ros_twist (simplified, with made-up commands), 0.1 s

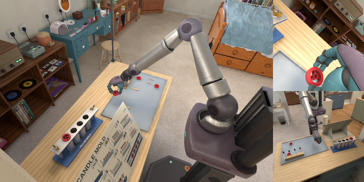R 613 -135 144, 0 0 -100, 99 12 0, 36, tips 15 21 124, 24 71 125, 6 71 125, -10 42 56, -22 42 51. Base. Camera 279 539 891, 20 -69 -70, -93 -35 8

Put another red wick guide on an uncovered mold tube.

twist: {linear: {x: 0.056, y: 0.208, z: 0.075}, angular: {x: 0.01, y: 0.00, z: 0.12}}
gripper: {position: 0.021}
thumb: {thumb_x: 0.000, thumb_y: 0.000, thumb_z: 0.000}
index: {index_x: 0.000, index_y: 0.000, index_z: 0.000}
middle: {middle_x: 0.000, middle_y: 0.000, middle_z: 0.000}
ring: {ring_x: 0.000, ring_y: 0.000, ring_z: 0.000}
little: {little_x: 0.000, little_y: 0.000, little_z: 0.000}
cmd_vel: {linear: {x: 0.000, y: 0.000}, angular: {z: 0.00}}
